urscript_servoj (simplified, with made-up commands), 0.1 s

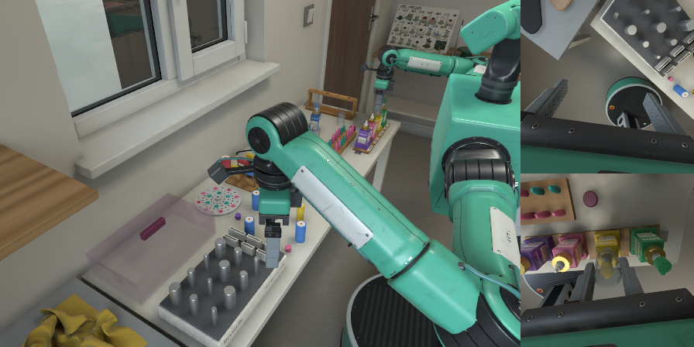R joints 115 105 -107 126 -90 99 -153, 344 -522 129, 0 1 -100, -8 -100 -1, 35. L joints 166 85 -138 105 -78 115 -140, 420 555 315, 1 2 -100, 35 -94 -1, 110. Torso joints 536. Base. Camera 255 1016 783, 31 -77 -56, -93 -38 0
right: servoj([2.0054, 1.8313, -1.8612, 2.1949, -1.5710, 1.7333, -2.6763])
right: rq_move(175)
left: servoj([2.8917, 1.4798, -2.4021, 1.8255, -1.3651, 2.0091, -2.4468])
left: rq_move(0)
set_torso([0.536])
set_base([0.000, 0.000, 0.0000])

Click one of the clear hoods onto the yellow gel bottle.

right: servoj([1.9854, 1.8347, -1.8799, 2.1971, -1.5893, 1.6994, -2.6784])
right: rq_move(198)
left: servoj([2.8905, 1.4776, -2.4027, 1.8251, -1.3641, 2.0075, -2.4462])
set_base([0.000, 0.000, 0.0001])
